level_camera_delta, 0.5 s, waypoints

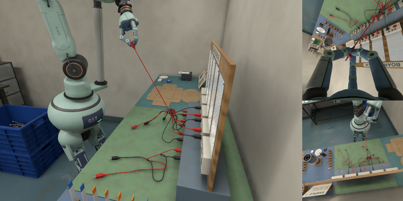R -86 75 845, 21 82 -54, 98 -20 8, 3, tips 0 -12 145, 3 2 142, -11 7 146. Base. Camera 556, 0 40 92, 100 1 0

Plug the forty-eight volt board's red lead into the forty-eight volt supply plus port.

R497493500500500500507t497524484i494497497m526473473 B500500500
